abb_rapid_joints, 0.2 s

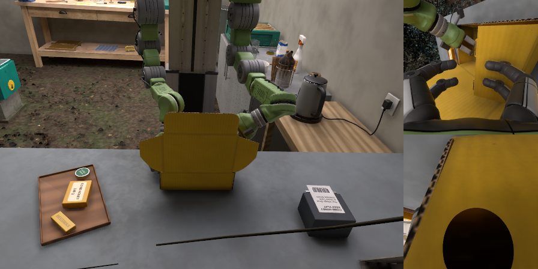R joints -15 -21 58 63 8 -81 -48, 581 -121 14, 56 -9 -82, 6 100 -7, 5, tips 18 -15 128, 18 6 125, -18 7 128, -18 -15 129. L joints 7 5 67 25 98 -125 -45, 567 56 145, 0 -80 -59, 1 59 -80, 46, tips 18 31 130, 18 -31 131, -18 -31 131, -18 31 131. Torso joints 728. Base. Camera 1347 -79 674, -84 9 -54, 7 100 6
T_ROB_R: MoveAbsJ [-15.3,-21.4,58.3,62.7,8.3,-80.6,-47.6], vmax, fine, tool0;
T_ROB_R: g_MoveTo 5.3;
T_ROB_R: Set_thumb [17.6,-14.8,128.2];
T_ROB_R: Set_index [18.4,6.5,125.0];
T_ROB_R: Set_middle [-18.4,6.5,128.2];
T_ROB_R: Set_ring [-18.4,-14.6,129.0];
T_ROB_L: MoveAbsJ [7.0,5.0,67.3,25.2,97.9,-124.8,-44.8], vmax, fine, tool0;
T_ROB_L: g_MoveTo 45.6;
T_ROB_L: Set_thumb [18.4,30.6,130.1];
T_ROB_L: Set_index [18.4,-31.1,130.8];
T_ROB_L: Set_middle [-18.4,-30.8,130.6];
T_ROB_L: Set_ring [-18.4,30.8,130.7];
Set_torso [728.0];
Set_base [0.0,0.0,0.0];

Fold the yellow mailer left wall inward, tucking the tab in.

T_ROB_R: MoveAbsJ [-15.1,-20.8,56.7,61.6,7.9,-78.5,-48.1], vmax, fine, tool0;
T_ROB_R: g_MoveTo 0.0;
T_ROB_R: Set_thumb [18.0,-2.5,121.9];
T_ROB_R: Set_index [18.4,-5.4,118.1];
T_ROB_R: Set_middle [-18.4,-10.4,117.1];
T_ROB_R: Set_ring [-18.4,6.3,117.2];
T_ROB_L: MoveAbsJ [6.0,5.3,66.4,25.4,97.1,-123.3,-45.3], vmax, fine, tool0;
T_ROB_L: Set_thumb [18.4,30.4,130.0];
T_ROB_L: Set_index [18.4,-31.2,130.8];
T_ROB_L: Set_middle [-18.4,-31.3,130.8];
T_ROB_L: Set_ring [-18.4,30.7,131.2];
Set_torso [726.9];
